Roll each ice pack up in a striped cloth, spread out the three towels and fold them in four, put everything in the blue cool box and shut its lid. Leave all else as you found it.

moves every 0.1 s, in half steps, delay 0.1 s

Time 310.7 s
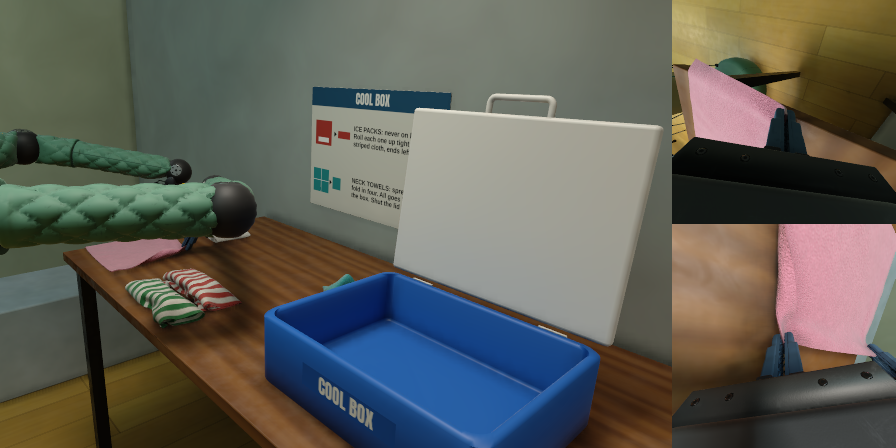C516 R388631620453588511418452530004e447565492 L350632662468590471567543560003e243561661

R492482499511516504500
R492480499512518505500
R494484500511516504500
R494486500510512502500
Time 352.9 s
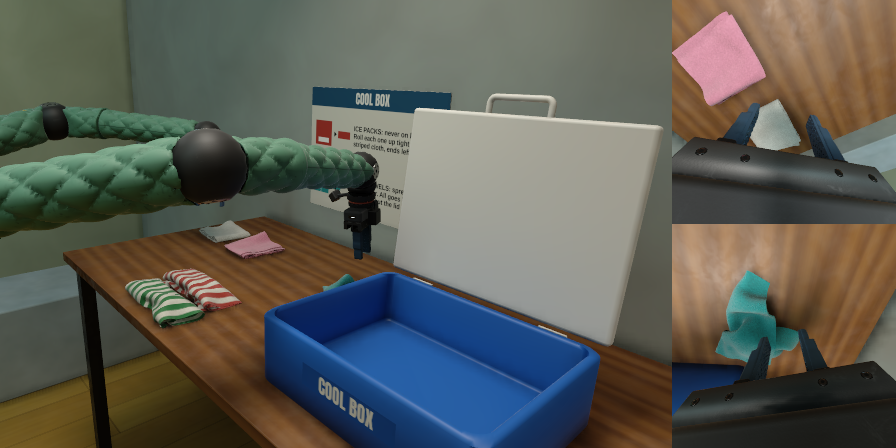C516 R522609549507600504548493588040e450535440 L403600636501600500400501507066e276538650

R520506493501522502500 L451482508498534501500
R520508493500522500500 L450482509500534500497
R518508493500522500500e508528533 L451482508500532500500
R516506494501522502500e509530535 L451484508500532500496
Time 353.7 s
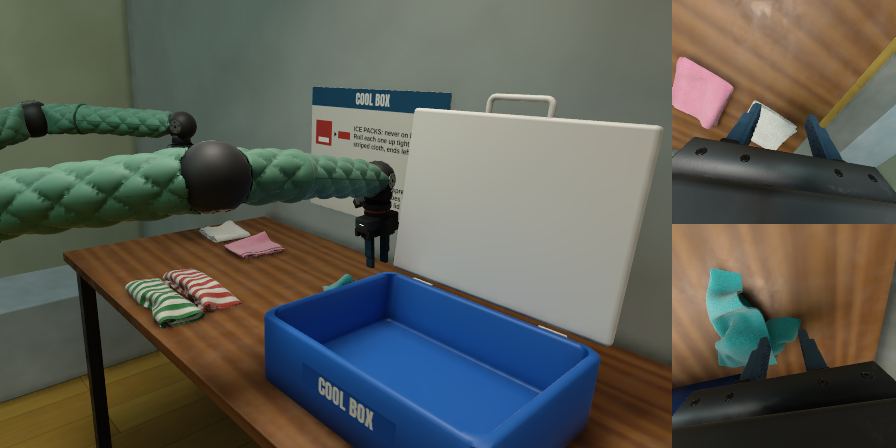C516 R531614547506600503574493566040e452540444 L383594640501600500415501553062e256538656

R509512495500522503500 L453490509500532503500e474506507
R506512498500520500500 L457494508498530501497e478506506
R503506497500516500500 L467496505500524500500
R500502497500510500500 L479496503500514500500
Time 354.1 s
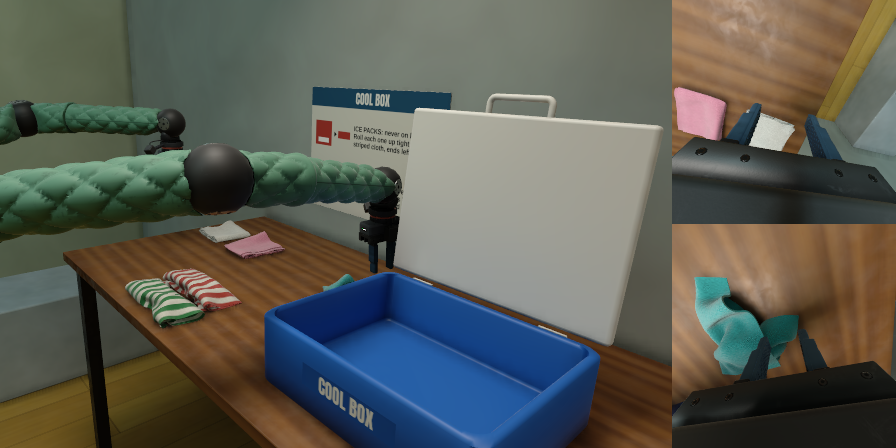C516 R534617546505600503584495554040e452541446 L374593642500600500431500572062e248538658

L490496501500506500500
hold
hold
hold
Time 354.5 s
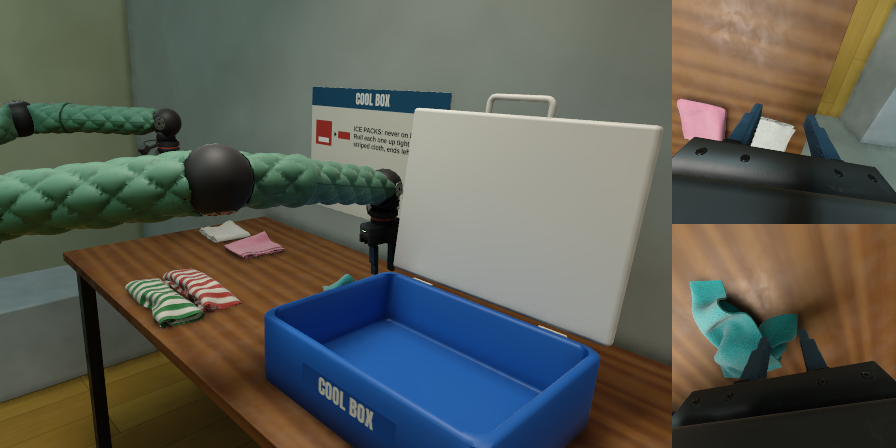C516 R535618546505600503586495550040e452541446 L372593642500600500436500577059e245539658

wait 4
R494496500 L496496501
R494494500
hold
hold
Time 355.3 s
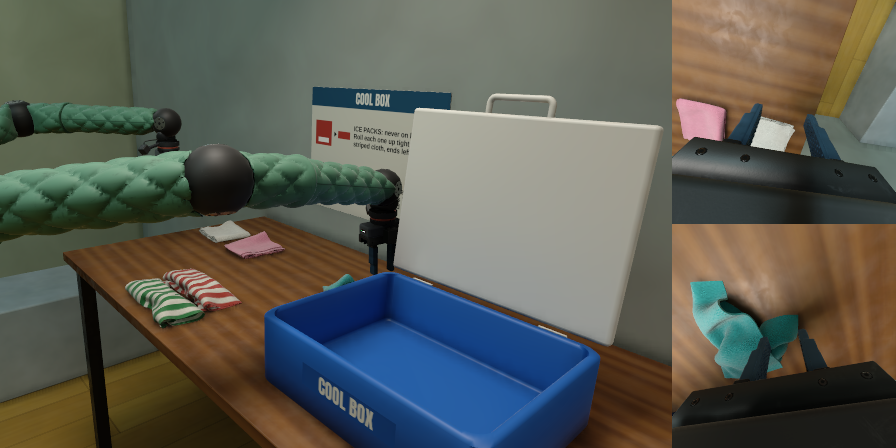C516 R534618546505600503586495550040e452541446 L372593643500600500435500576059e245538658

hold
R499504498
R500512500500502500500
R500522500
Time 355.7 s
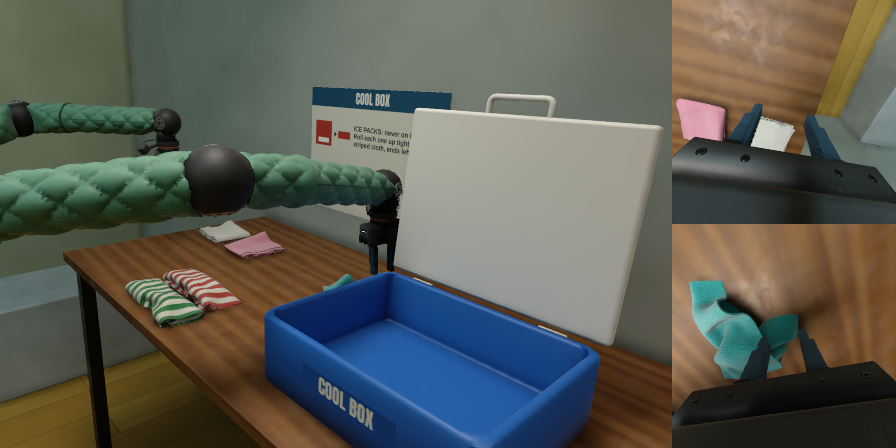C516 R534619546505600503586495550040e452542446 L372593643500600500435500576059e245538658

R500526500500504503500
R499526498500504503500
R499522498498504501500
R499522498
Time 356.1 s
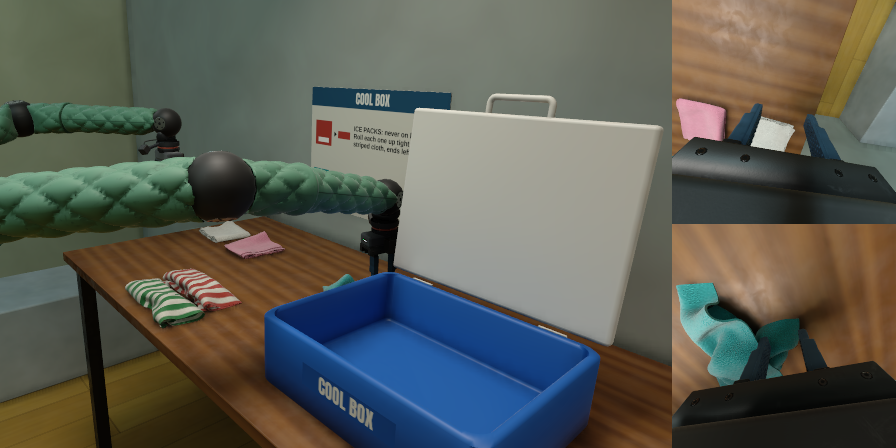C516 R535625546503600502588496548040e453544448 L372593643500600500435500576059e245538658

R497518500
R497516500
R496514498
R496514498
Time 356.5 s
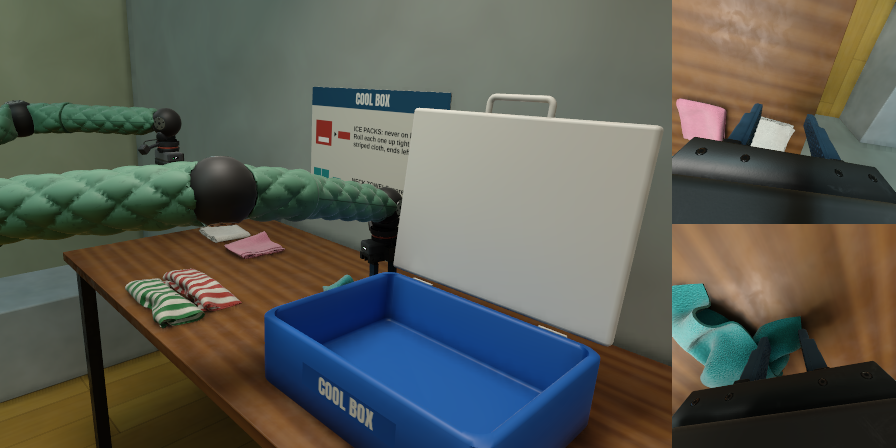C516 R535630546503600502588497547040e453547449 L372593643500600500435500576059e245538658

R497512500
R497508500
R497502500
hold
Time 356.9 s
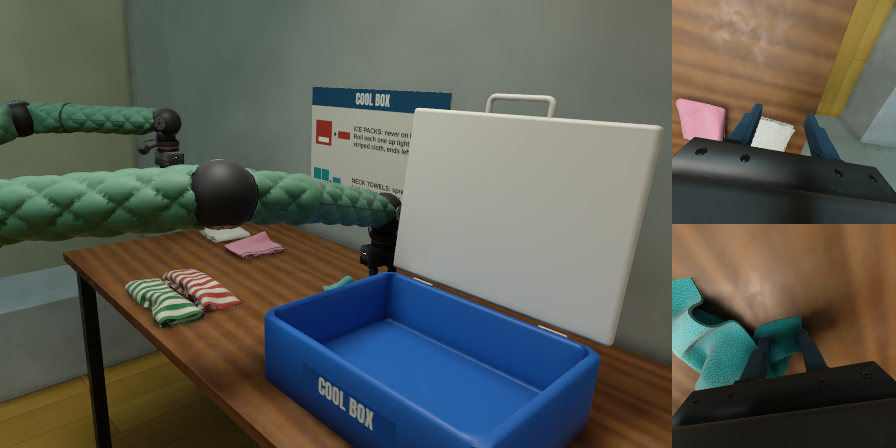C516 R535633546503600501588497547040e453548450 L372593643500600500435500576059e245538658

R497498500
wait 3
R497498500500500503500
R497500500500500506500
R497502500498500507500
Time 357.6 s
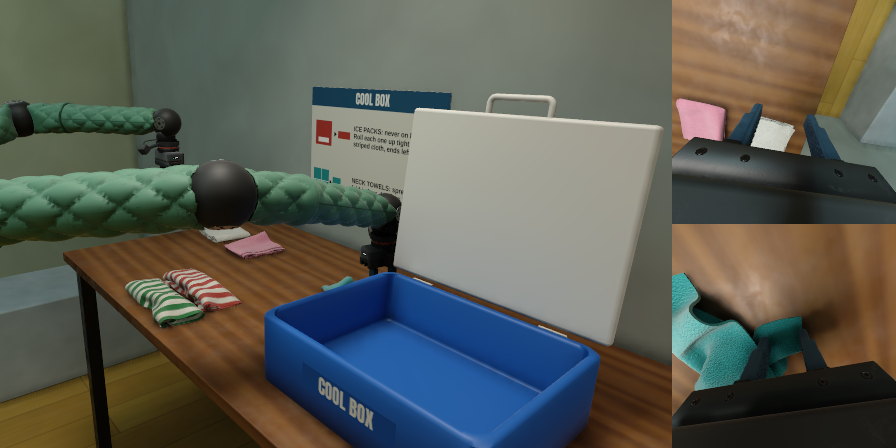C516 R535633546502600501588498547040e453548450 L372593643500600500435500576059e245539658

R496502498495500507500
R496500498495500507500
R497500500497500505500
R497502500
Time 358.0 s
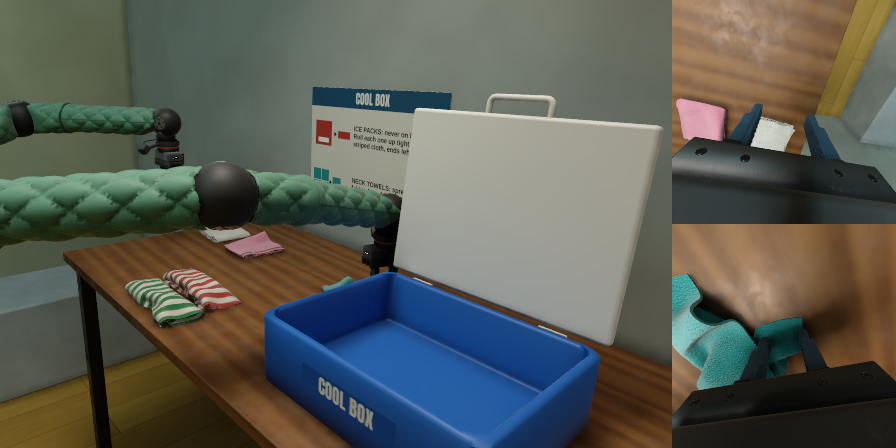C516 R535633546497600499588503547040e453550454 L372593643500600500435500576059e245539658

hold
R496500498500500500500
hold
L497498500
R497502500
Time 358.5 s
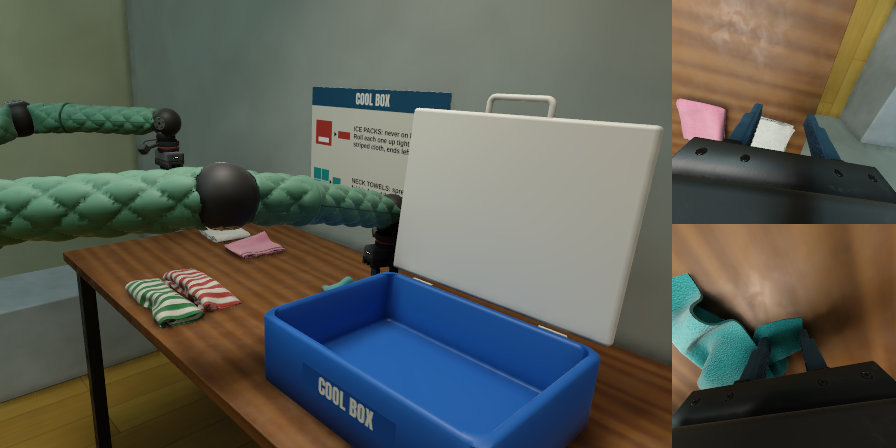C516 R535633546495600498588505547040e453550455 L372593643500600500435500576059e245538658

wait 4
R496502498500500500493
R495502497
R493502498502500499490
R492502497
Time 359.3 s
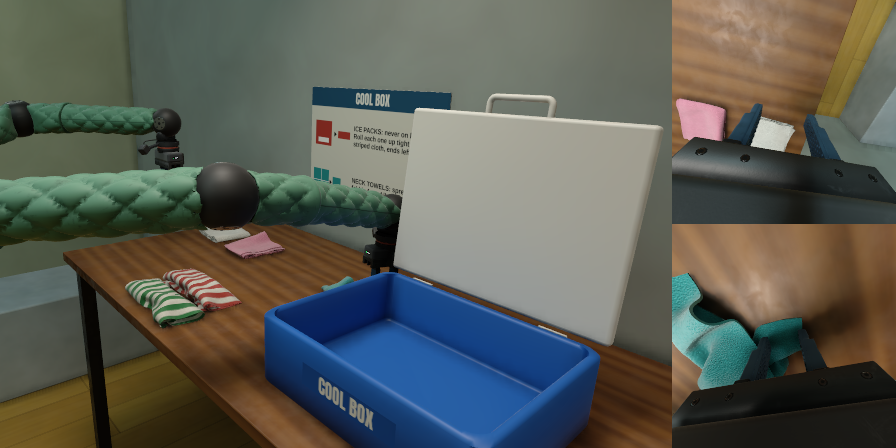C516 R535634546495600498588506547034e453550455 L372593643500600500435500576059e245539658

R492502497502500499492
hold
R493502495500500500497
hold
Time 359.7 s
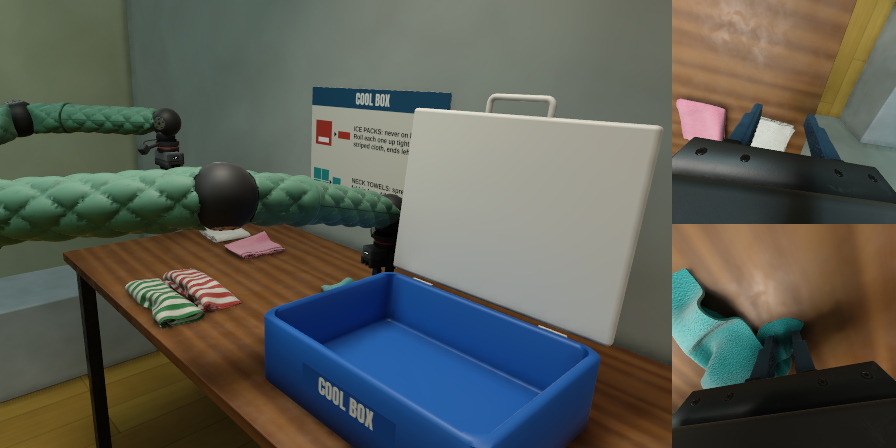C516 R534633546495600498588505547022e453550454 L372593643500600500435500576059e245539658

R492502497500500500493
R490502495
R492502494500500500496
R492502494
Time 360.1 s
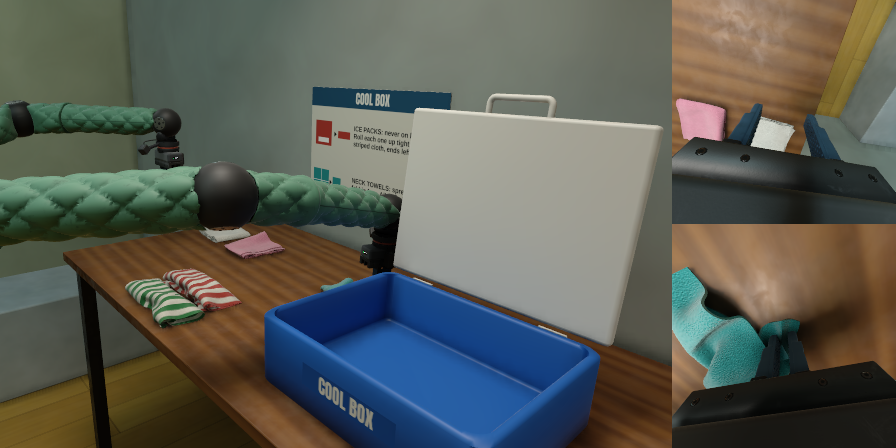C516 R533633545495600498588505547013e453550453 L372593643500600500435500576059e245539658

R493502495500500500497
R492502494
R492502494
R490502495
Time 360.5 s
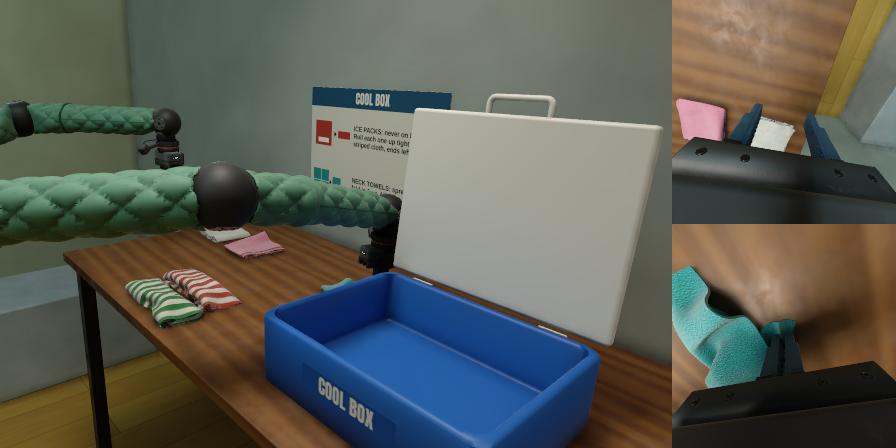C516 R532633545495600498588505547005e453549451 L372593643500600500435500576059e245539658

R492502497
hold
R495502497
hold
hold
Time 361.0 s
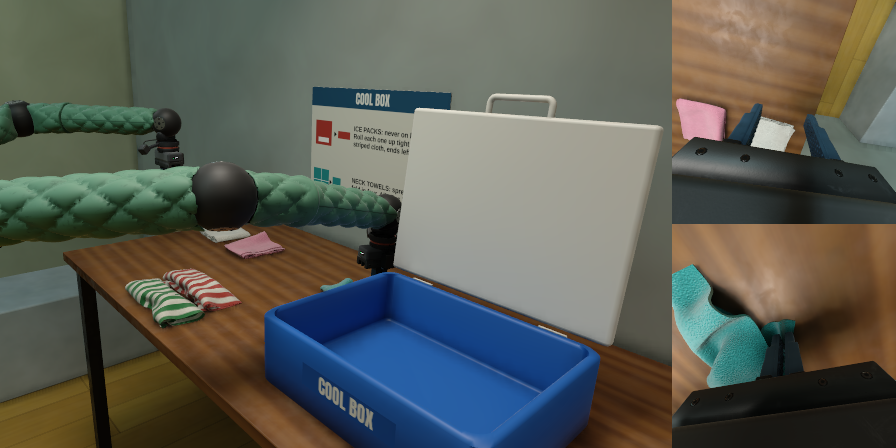C516 R531633544495600498588505547005e453549450 L372593643500600500435500576059e245539658

R497504497
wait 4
R496494498500502497500 L497498500500502500500
R496486498 L497496500500504500500
R496472501502502496500 L496496498500506500500
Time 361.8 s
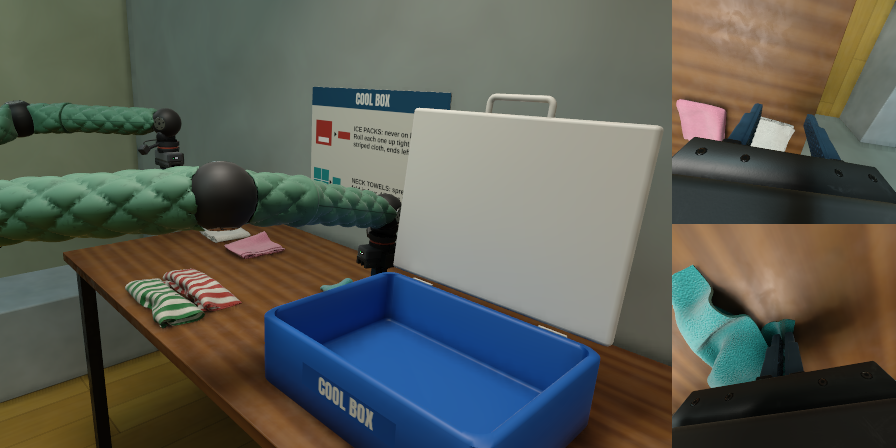C516 R531633544496600498588504547005e453549450 L372593643500600500436500577059e245539658

R494456505502502496500 L493494498500508500500
R490446506502504496500 L492494499500508500500
R488444508502506496500 L492494499499510498500
R487444509503510497500 L492496499499516496500
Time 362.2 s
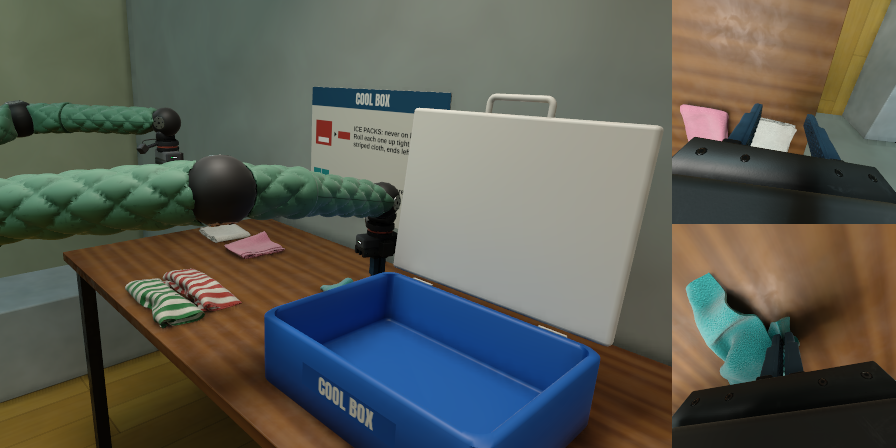C516 R530625545499600499590502544005e453546447 L371592643500600500441500580059e245539658

R484440512503516500500 L493496501499522496500
R476434512503520500500 L489496502498526494500
R468430515504524502500e496474514 L486496502495530494500
R461426516504526502500 L484496503495532494500
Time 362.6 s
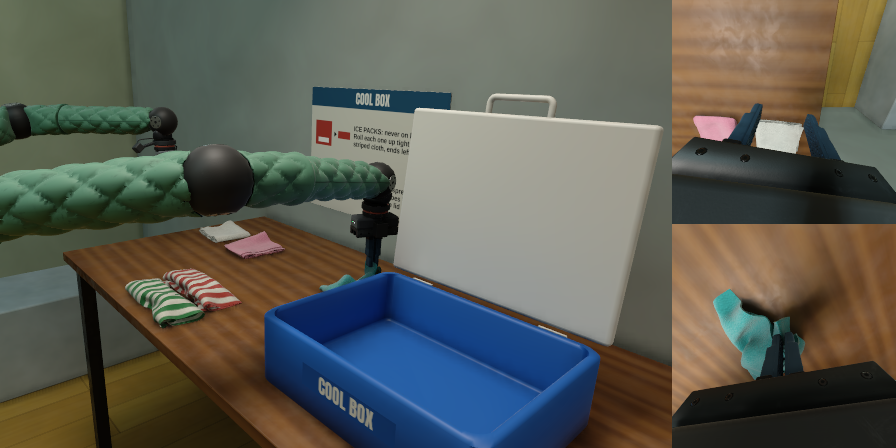C516 R527613548499600502594500533005e452541445 L369592643503600498455503589059e242540659

R459422517504524502500 L483494504496532493500e490514504
R456424517504524505500 L480494504496532493500e487512503
R453424519504526505500 L479496503496532493500
R452428521504526502500 L481496503496532493500
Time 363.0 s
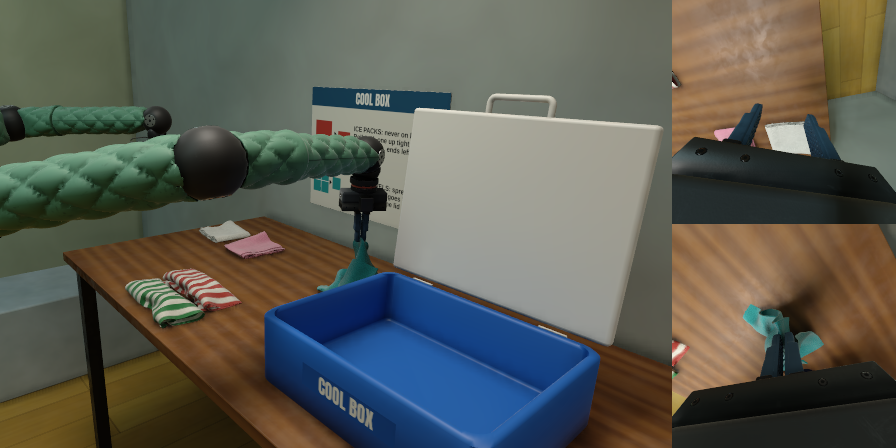C516 R518597552498600505599502515005e450534442 L366591644507600494478508597059e237543660

R452428521504524502500 L483496504496530493500
R452430521504524505500 L484496503496528493500
R450434522504522507500 L484494500496526493500
R444432524502522509500e494474526 L484496500498524491500
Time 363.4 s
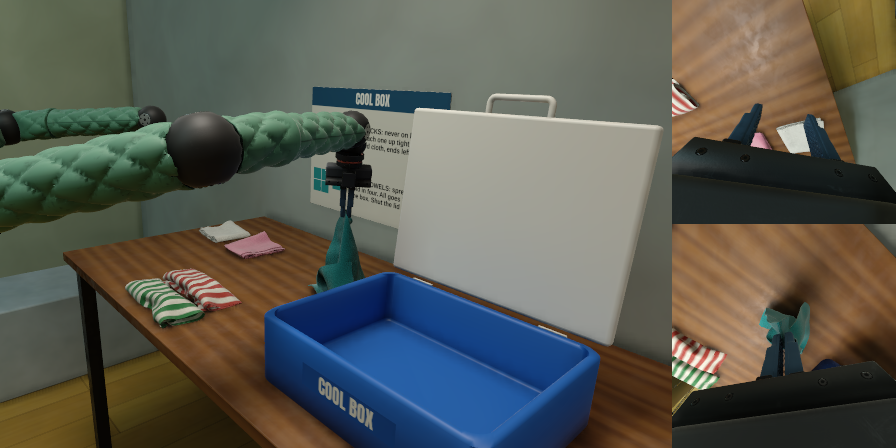C516 R509583556497600509600504497005e449529439 L363591644510599489500511599059e232546661

R442432524502522509500e494470526 L486496502498522491500
R439430527502520509500 L486494502498522491500
R437432528502520509500 L486494502498522491500
R437436528502520509500 L486496502498522491500
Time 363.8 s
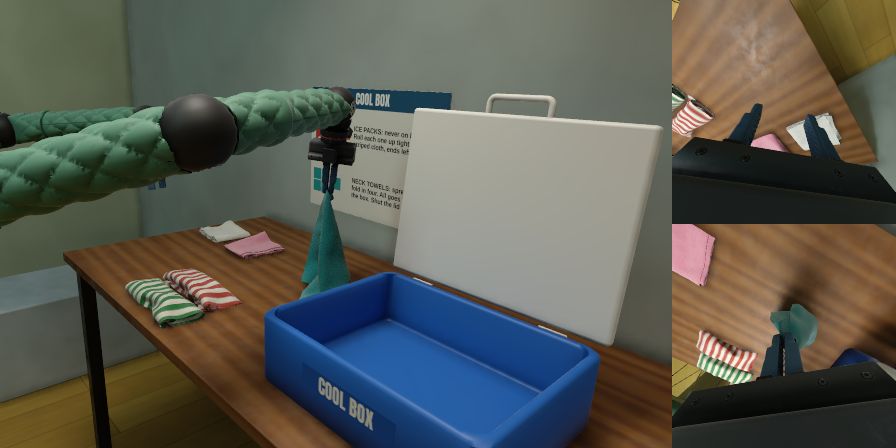C516 R497570562492599511598510482005e447522440 L360590645514598485517512598059e227549661

R436436529502522509500 L487494500496522490500
R436440529502522509500e492476528 L486494499496522490500e490514501
R434442531504520510500e491474529 L484496500499522490500
R434450531504520510500 L486494502499522490500
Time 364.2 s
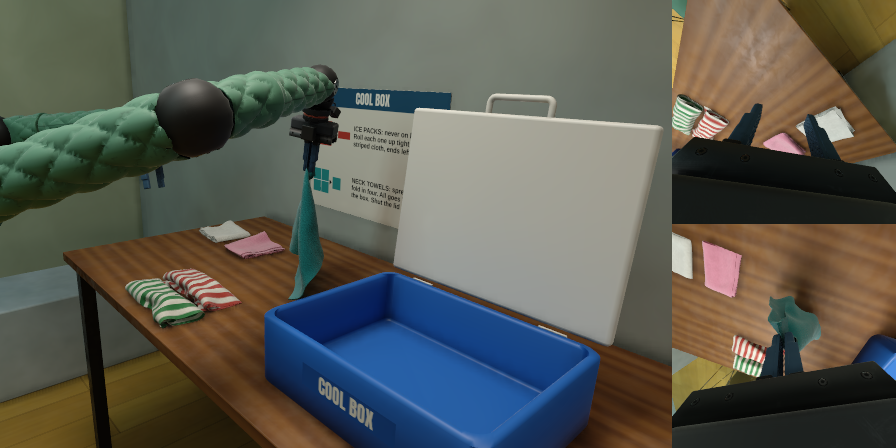C516 R484557568488598515593516467005e445517441 L358590645518596481534512593059e223551661

R437454531502520509500 L489496499498522491500
R441462533501520507500 L490496501498520491500
R442466531501518507500 L489498502499518493500
R441468530501516507500 L487498500501516492500
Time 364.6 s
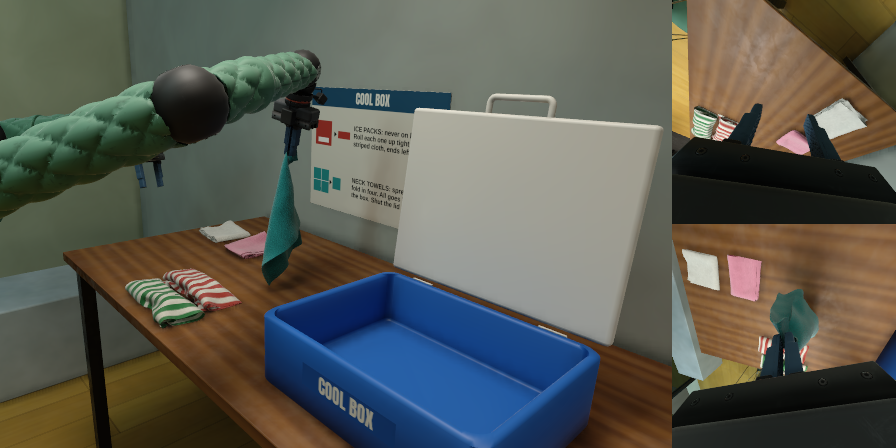C516 R471549575485597518586522454005e444512444 L356589645521595477548510587059e219554662

R441468530501516507500e492480533 L489496499501516492500
R441470530501516507500e492478536 L489496499501516492500
R442470531501516507500e492482536 L490496501499514493500
R445474532501514507500e493486541 L490498501499514493500
